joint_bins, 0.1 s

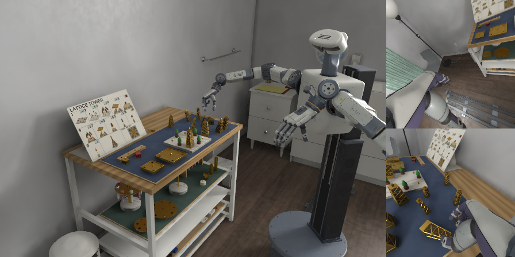R joints 32 87 -46 71 130 -52 -20, 490 -580 92, -3 47 -88, 99 -8 -7, 25, tips 15 19 124, 15 75 126, 7 44 74, -10 40 66, -21 39 59. L joints 19 81 16 131 83 -94 39, 405 363 299, 0 0 -100, -100 0 0, 96, tips 15 12 123, 21 -106 124, 4 -106 125, -13 -107 122, -28 -104 102. Torso joints 657. Base. Camera 975 1350 806, -18 -90 -40, -98 19 1

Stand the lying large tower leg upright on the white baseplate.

126 125 128 124 132 128 120 67 128 128 128 128 128 128 128 128 128 128 128 128 128 128 128 127 127 130 128 128 127 128 255 128 128 128 128 128 128 128 128 128 128 128 128 128 128 128 128 128 128 128
